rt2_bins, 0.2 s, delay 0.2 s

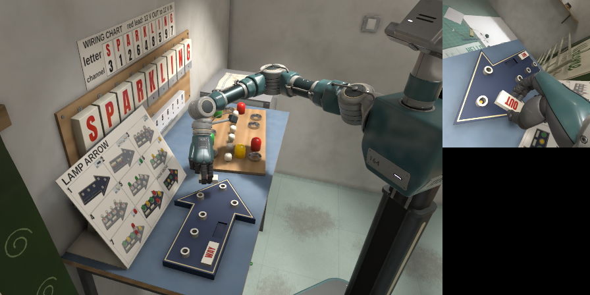R 478 -330 86, 1 1 -100, 37 93 2, 22, tips 15 28 124, 24 65 125, 6 65 126, -10 42 56, -22 42 51. Base. Camera 809 443 758, -37 -75 -55, -90 43 3

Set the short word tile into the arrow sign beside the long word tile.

0 136 166 128 128 127 180 235 128 128 128 128 128 128 128 128 128 128 128 128 128 128 128 128 128 128
